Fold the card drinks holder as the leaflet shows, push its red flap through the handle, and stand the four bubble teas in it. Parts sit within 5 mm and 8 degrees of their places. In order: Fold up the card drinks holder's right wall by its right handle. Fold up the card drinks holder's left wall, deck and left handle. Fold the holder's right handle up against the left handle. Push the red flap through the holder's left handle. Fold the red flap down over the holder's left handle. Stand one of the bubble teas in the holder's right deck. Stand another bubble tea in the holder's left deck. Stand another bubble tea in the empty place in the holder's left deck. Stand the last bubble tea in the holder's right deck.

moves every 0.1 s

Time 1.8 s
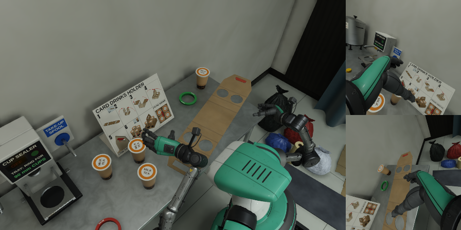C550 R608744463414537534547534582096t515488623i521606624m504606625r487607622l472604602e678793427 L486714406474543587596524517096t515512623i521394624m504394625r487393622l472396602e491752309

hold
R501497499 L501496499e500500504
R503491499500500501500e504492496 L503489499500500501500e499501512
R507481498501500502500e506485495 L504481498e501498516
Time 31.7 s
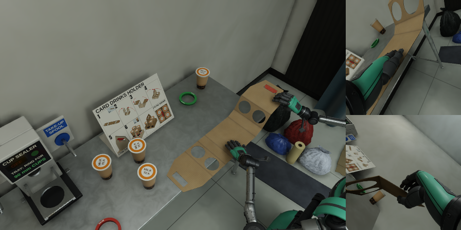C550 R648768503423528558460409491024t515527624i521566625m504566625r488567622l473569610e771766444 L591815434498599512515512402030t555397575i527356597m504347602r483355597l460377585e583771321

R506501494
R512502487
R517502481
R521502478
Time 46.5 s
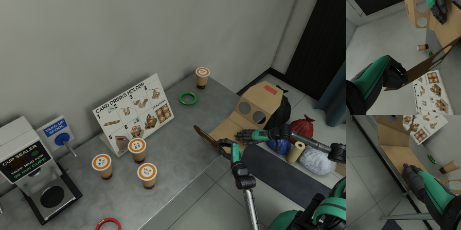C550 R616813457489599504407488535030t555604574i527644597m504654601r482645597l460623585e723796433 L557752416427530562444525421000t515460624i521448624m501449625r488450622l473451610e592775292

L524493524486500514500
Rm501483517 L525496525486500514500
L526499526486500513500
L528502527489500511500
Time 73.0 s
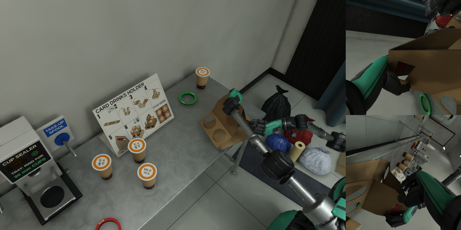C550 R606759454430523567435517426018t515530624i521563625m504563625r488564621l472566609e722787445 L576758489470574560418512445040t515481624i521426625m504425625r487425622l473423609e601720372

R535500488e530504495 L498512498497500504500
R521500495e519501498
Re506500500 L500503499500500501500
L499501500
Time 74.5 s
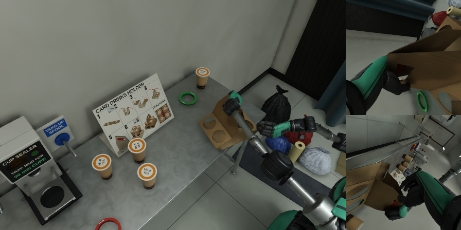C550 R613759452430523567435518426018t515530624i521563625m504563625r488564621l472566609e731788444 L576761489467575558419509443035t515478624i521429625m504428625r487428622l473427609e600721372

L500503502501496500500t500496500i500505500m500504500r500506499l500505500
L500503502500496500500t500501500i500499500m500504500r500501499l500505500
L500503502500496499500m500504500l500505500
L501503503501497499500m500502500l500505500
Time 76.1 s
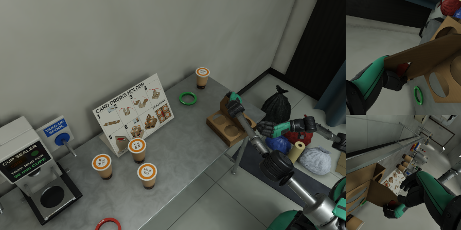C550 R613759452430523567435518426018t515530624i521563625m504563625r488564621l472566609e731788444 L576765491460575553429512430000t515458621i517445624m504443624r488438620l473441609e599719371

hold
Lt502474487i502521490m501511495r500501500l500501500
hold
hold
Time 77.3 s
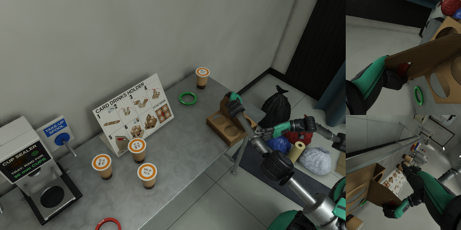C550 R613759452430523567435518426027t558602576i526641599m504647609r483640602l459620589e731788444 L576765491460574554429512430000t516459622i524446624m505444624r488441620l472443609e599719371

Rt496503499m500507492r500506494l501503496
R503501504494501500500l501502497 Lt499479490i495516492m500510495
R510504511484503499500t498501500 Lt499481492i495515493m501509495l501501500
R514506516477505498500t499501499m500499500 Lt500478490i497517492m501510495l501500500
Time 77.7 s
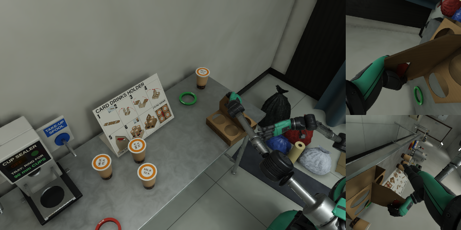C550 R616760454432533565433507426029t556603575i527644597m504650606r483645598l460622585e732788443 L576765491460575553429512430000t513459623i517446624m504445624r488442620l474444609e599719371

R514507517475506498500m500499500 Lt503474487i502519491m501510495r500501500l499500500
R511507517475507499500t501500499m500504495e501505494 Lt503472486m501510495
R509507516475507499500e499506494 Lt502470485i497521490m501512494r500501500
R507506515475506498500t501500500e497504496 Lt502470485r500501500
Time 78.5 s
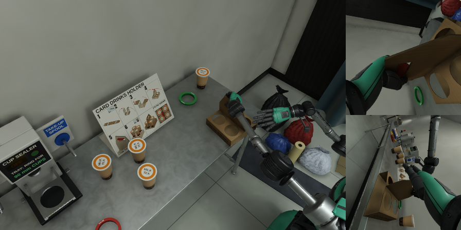C550 R623767466443574535421463451027t557603574i527644597m504647609r483645598l460623585e731790441 L576765491460574553429512430000t514460623i522447625m504445624r488443620l473444609e600719371

R499506513476506499500t494502500m500505493 Lt501478491i497516492m501509496
R497506512476506499500t498501500 Lt502474488i497518491m501510495r500501500
R495506512475506498500t502499500 Lt502475488i497517491m501509495
R493507511475506498500 Lt502474488i498518491
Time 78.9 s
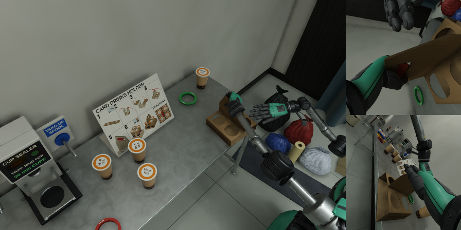C550 R621770470446584510417450473028t554604574i527644597m504650606r483645598l460623585e726790441 L576765491460574554429512430000t515460623i524448625m504446624r488444620l473444609e599719371

R492506511476507499500 Lt501480492i497515493m501508496
R490506510476507499500 Lt501476489i496517492m500509496r500501500
R488506510476506498500 Lt503472486i498519490m500510495r500502500
R486507508475506498500 Lt501479491i497516492m500508496r500501500
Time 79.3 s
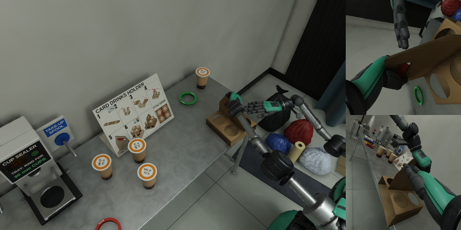C550 R617773474448584484415447499028t556604574i527644597m504650606r483645598l460623585e720789441 L576765491460574553429512430000t514460623i521447625m504446625r488444621l473444609e599719371

R484507508475507499500 Lt502478490r500502500
R487506506481505499500 Lt503474488i500518491m501510495r500502499
R493502502491503500500 Lt505470485i502519490m501510494r500503499
Lt505469484i502520490r500503499l500501500
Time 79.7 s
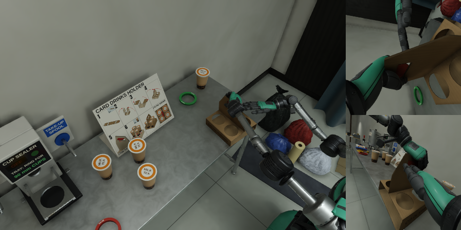C550 R612775475447579469415450516028t556604574i527644597m504650606r483645598l460623585e714789440 L576765491460575553429512430000t513460623i519448624m504446624r488445620l473444609e600719371

hold
Lt504472486i500519490m500509495
R501500500m500499500 Lt503479491i499515493m500507496r500502499
R502500499m500503496 L501500498t503476489i499516492m500508496 B502500500
R503500497m500504495 L503500497t504472487i500518491m501509496r500503499 B504500500
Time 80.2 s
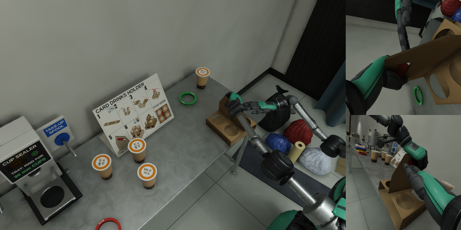C550 R613775475447579469415450516027t556604574i527644597m504648608r483645598l460623585e715789440 L576765491460574553429512430000t514461623i520448624m504446624r488445621l473445609e599719371

R503500496 L504501496t505469484i499520489m501510495 B506500500
R504500495 L504501495t503475489i498517492m501508496r500502499 B507500500
R506499494 L505500494t503476489i499516492 B509500500
R508500492m500499500 L506500493t503477490 B510500500
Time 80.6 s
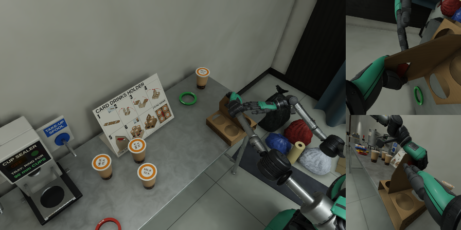C550 R613775475447579470415449516028t556604574i527644597m504650606r483645598l460623585e715790441 L576765491460574554429512430000t514460623i521448625m504446624r487445620l473445609e595716370

R508500491m500503496 L508500492t503480492i499515493m500507497 B512500500
R508500490 L509501491 B513500500
R509500489 L509501490t502479491 B515500500
R510500489 L509501489t502474488i493516491m501507496 B515500500
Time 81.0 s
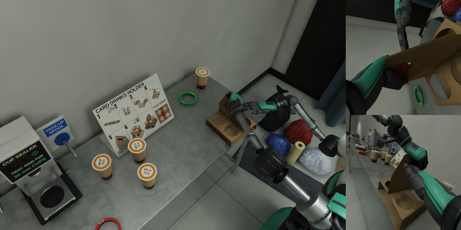C550 R613775475447579470415450516028t556604574i527644597m504650607r483645598l460623585e715793443 L576765491460574554429512430000t515462624i527449624m504447624r488446620l473445609e590711370

R511500489e507507492 L510500488t503470485i492518490m501508495r501502499 B516500500
R511500488 L511501488t504467483i493520489m501509495r501503499 B516500500
R511499487 L512500487t504470486i496519490m500508496 B517500500
R511500487500499500500 L512500488t503478491i498514493m500506497r500502499 B517500500
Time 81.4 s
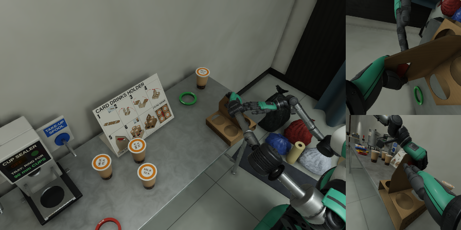C550 R613775475447579470415450516028t556604574i527644597m504650606r483645598l460623585e714796445 L576765491460574554429512431000t514461624i521448624m505447624r488445620l473445609e584705370

R512500488 L511500488t504479491 B517500499
R512499488 L511501488 B516500499
R511499488 L511501488t503474488i493517490 B516500500
R510499488 L511500488t504470485i492519489m500507496r500502499 B515500501
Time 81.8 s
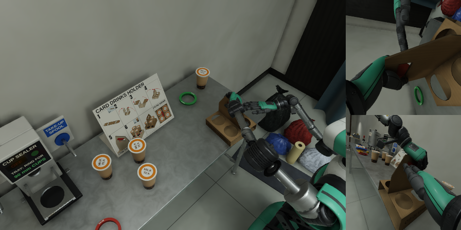C550 R613775475447579470415449516028t556604574i527644597m504650606r483645598l460623585e714798447 L576765491460574554429512431000t515462624i526450624m505447624r488446620l473445609e579700372

R509500489 L510500489t505467483i493521488m500508496r500503499 B514500500
R509500490 L508500491t505471486i497518490m500507496 B513500500
R509499491 L508500492t505475488i498516492m500506496r501502499 B512500500
R507499493 L507500493t506471486i499517491m500507496r501503499 B511500500
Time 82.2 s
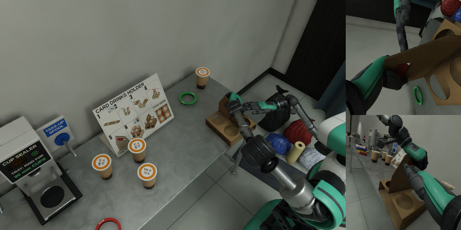C550 R613775475447579470415450516028t556604574i527644597m504650606r483645598l460623585e714799449 L576765491460574554429512431000t514461624i521449624m505447624r488446620l473445609e576697373

R506500494 L506500494t507467483i499519490m500508495 B509500499
R505500495 L504500495t506470486i499518491m500507496 B507500500
R504499496 L504500496t507469485m501508496 B505500500
R502499497 Lt507468484i499519490 B504500500
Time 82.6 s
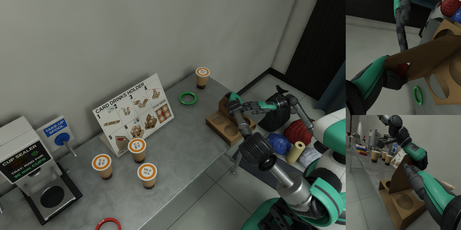C550 R613775475447579470415450516028t556604574i527644597m504650606r483645598l460623585e714799450 L576765491460574554429512431000t514461623i520448624m504447624r488446620l473445609e575695374

R501500498 L501500499
Lr500504498
Li498520489
Lt506470485
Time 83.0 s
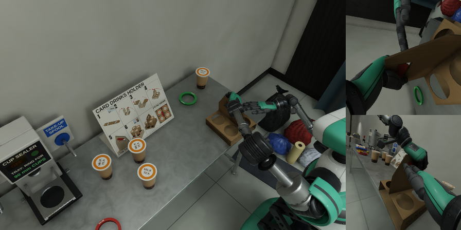C550 R613775475447579470415450516028t556604574i527644597m504650606r483645598l460623585e714800450 L576765491460574554429512431000t514461624i522448624m505447624r488446620l473445609e574695374

Lt505477490i498516492m499505497r500502499
Lt506473487i499517491m499506497r501503499
Lt507470485i499519490m500507496
Lt507468484m501508496r501504498
hold
Rm500499500
Rm500503496 Lr500503498
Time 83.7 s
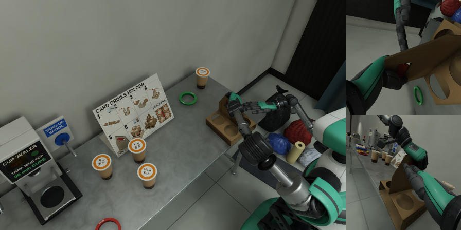C550 R613775475447579470415450516028t556604574i527644597m504650607r483645598l460623585e714800450 L576765491460574554429512431000t514461623i520448624m505447624r488446620l473445609e574695374

R500500504500499500500m500504495 L500500502499499501500
R499499513500497500500 L499500506498498502500
R499499521500495500500 L498500511497496504500
R499499525500494500500 L497501514496495506500t507473488i500517492m500506498r500502499
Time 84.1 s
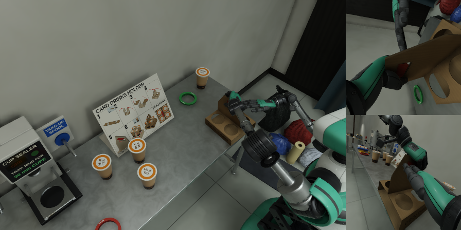C550 R613774479449579468414450512028t556604574i527644597m504650606r483645598l460623585e712798453 L575765493457575550430508429000t514461623i520448624m505447624r488446619l473445609e579693378

R499499525500494500500m500499500 L498500514495495507500t506479491i500514493m499504498r500501500
R499498525500494500500m500503496 L498500513495496506500e525495520
R499498520500495500500 L498499511497496505500e518499516
R499499511 L500500508i498515493
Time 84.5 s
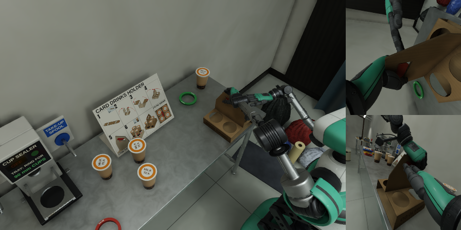C550 R613774489451579463414449504028t556604574i527644597m504649607r483645598l460623585e708793460 L574765499448574543435498424000t515461624i522448624m504447624r488446620l473445609e589690386

L503500505t505477490i498517492m501505498
L505500504i499516492r500502499
L504500503t507473487i502515493m501506497
R500500500 L502500502t507469485i502517492m500507497r500503499
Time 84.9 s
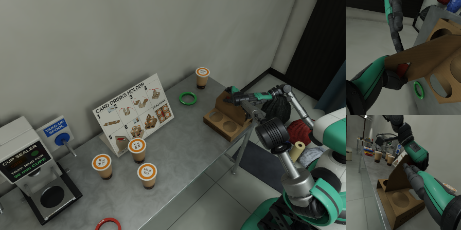C550 R612774490451579463414449504028t556604574i527644597m504650606r483645598l460623585e707793460 L575765500447574542435497424000t514461624i519448624m505447624r488446620l473445609e591690388

L501500501t507468483i500519490m500508496
Lt507467483i500521490m500509496
L500500500500500500500
hold
hold
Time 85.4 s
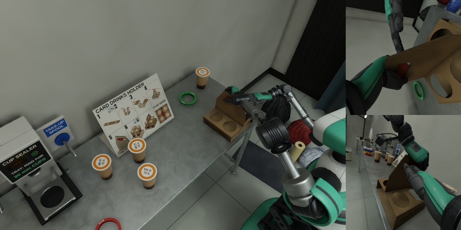C550 R612774490451579463414449504028t556604574i527644597m504650606r483645598l460623585e708793460 L576765501447574542435497424000t514461624i520449624m504447624r488447620l473445609e591691388

R512502513504500494500
R524505527509500489500
R528507531511501487500
R525510526511501487500
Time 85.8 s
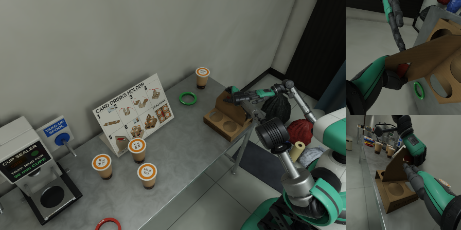C550 R620776498462588472408460500028t556604574i527644597m504650606r483645598l460623585e712788466 L576765501447574542435497424000t514461624i520449624m504447624r488447620l473445609e591691388

R519512521511500486500
R515514516511500486500
R509516511511501487500
R505518506511501487500
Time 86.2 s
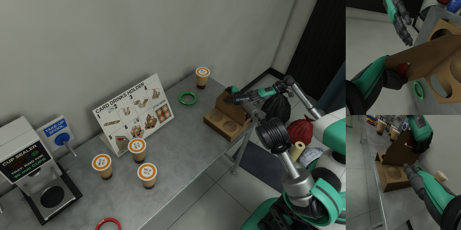C550 R627783506480597486402479496028t556604574i527644597m504650606r483645598l460623585e716783470 L576765501447574542435497424000t514461624i520449625m504447624r488447620l473445609e591691388

R500521501511500487500
R497523497511500487500
R497525496507500492500
R499524498
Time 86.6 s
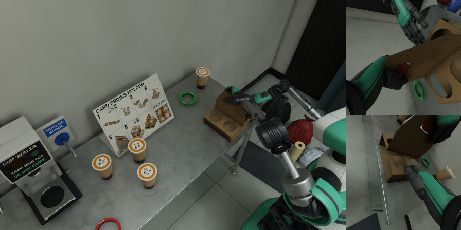C550 R627792506496600500400496495028t556604574i527644597m504650606r483645598l460623585e716782471 L576765500447574542435497424000t514461624i520449625m504447624r488447620l473445609e591691388

R502517501 L502500502
R504509504m499501498 L504500504
R505505505m498496504 L506501506
R505504505m498499501 L506501505e501502503
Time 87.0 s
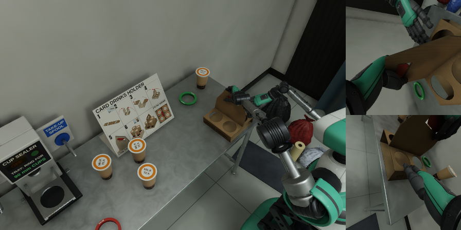C550 R628796507494600500400494494031t556604574i527644597m506655601r483645598l460623585e718783469 L577765501447574541436496424000t514462624i520450624m504448624r488446620l473445609e592691389

Rm497496504
R502504502m497499500
Rm496496503 L501500501t507465482m501507496r501504498
Rm496498500
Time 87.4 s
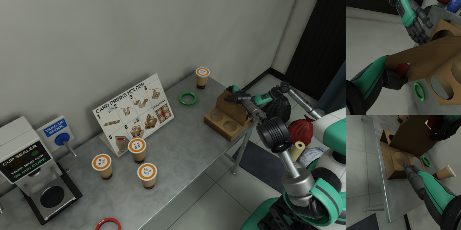C550 R629796508494600500400494494031t556604574i527644597m506655601r483645598l460623585e719783469 L577765502447574541436496424000t514462624i519450624m504448624r488446620l473445609e592691389

Rm496495503
R501507501m496496501
R501509501m496498500
R502509501m496497502 L500500500502500499500
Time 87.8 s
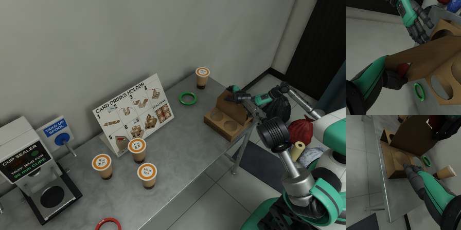C550 R629797508494600500400494494032t556604574i527645595m505656596r483645598l460623585e719784469 L578765502447574541436496424000t514462624i519449624m504447624r488447620l473445609e592691390

R503507502 L501500501503500498500
R503505504i500497504m496495506 L501501501503500497500
R504505504i500496505m496495507 L501501501503501497500
R503505503m496495508
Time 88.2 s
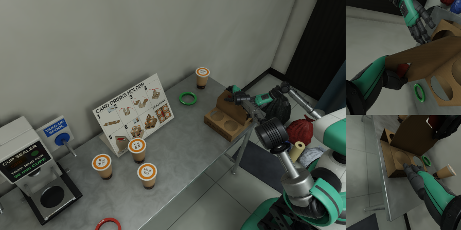C550 R630797509493600500400493494033t556604574i527646594m504657595r483645598l460623585e720784469 L578765502449574543436501423000t514462624i519450624m504447624r488446620l473445609e590692389

R502505502m496494508
Ri499495506m496494509
Ri499495506m496493509
Ri499495506
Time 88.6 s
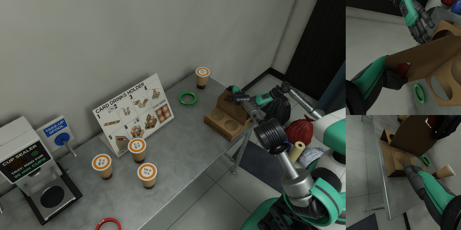C550 R630797509492600500400492494032t556604574i527645595m504657597r483645598l460623585e720784469 L578765503450574544435501424000t514462624i519449624m504447624r488446620l473445609e590692389

R500501501i500495506
R500491501m497493508
R500478500497501498500m497493509
R499467498494501504500m498492509
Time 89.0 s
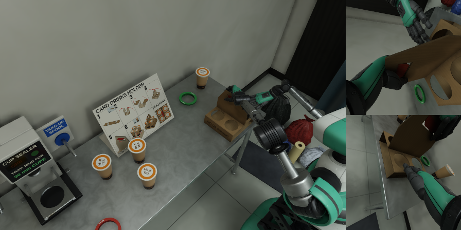C550 R630793509494600499400494494027t556604574i527640601m501651604r483645598l460623585e719782470 L578765503450574544435502424000t514462624i519449624m504448624r488447619l473445609e590692388

R496462495490500510500i500502497m502500501e489499503
R492467489489499512500i500503496m503504496 Lt507471487i500517491m500505498r500502499
R487475485489499513500m503505494 Lt507474489i500515492m500504498
R483482480489500513500m502503496 Lt507471487i500517491m500505498
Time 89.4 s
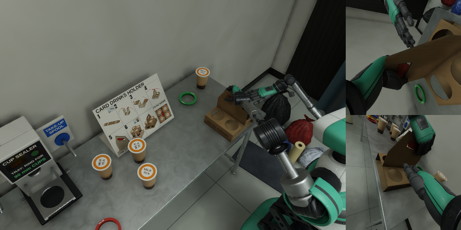C550 R627779505477596485403476495029t556604574i527643597m504652604r483645597l460623585e715783470 L578765503450574544435502424000t514462624i520449624m504447624r488446620l473445609e589692388

R481487478488500513500 Lt507467484i499519490m500506497
R479491478489499513500 Lt507465482i498520489m500507497r500503499
R479495480489499513500
R478497482489499513500 Lt507466482m501507496
